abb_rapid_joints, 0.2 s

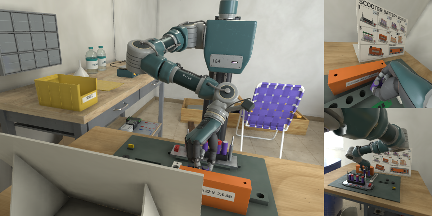R joints 79 21 -104 100 34 -90 140, 579 4 887, 28 18 -94, 70 -71 7, 8, tips 15 30 124, 15 61 126, 6 44 74, -10 40 66, -22 39 59. Torso joints 716. Base. Camera 1101 28 1250, -90 -26 -35, -29 96 4
MoveAbsJ [79.1,20.6,-104.2,99.8,33.7,-90.0,140.1], vmax, fine, tool0;
g_MoveTo 7.8;
Set_thumb [14.9,29.6,124.5];
Set_index [15.4,61.1,126.0];
Set_middle [6.2,43.7,74.0];
Set_ring [-9.6,40.5,66.1];
Set_little [-21.6,39.1,59.2];
Set_torso [716.5];
Set_base [0.0,0.0,0.0];

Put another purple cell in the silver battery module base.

g_MoveTo 0.0;
Set_thumb [14.8,30.6,124.5];
Set_index [15.4,58.1,125.0];
Set_middle [6.2,43.8,74.2];
Set_ring [-9.6,40.4,66.2];
Set_little [-21.3,39.2,58.7];
Set_base [0.0,-0.2,0.0];
